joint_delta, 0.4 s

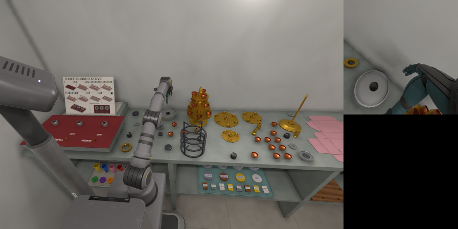R joints 14 49 13 39 -10 56 1, 685 -78 1061, -1 0 -100, 99 -11 -1, 81, tips 13 -19 99, 17 97 99, 3 98 101. Torso joints 533. Base. Camera -296 -207 1678, 78 9 -61, 8 -100 -4

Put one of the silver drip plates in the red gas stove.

R454644478408483441535500t500500499i500500500m500500500 B500500500
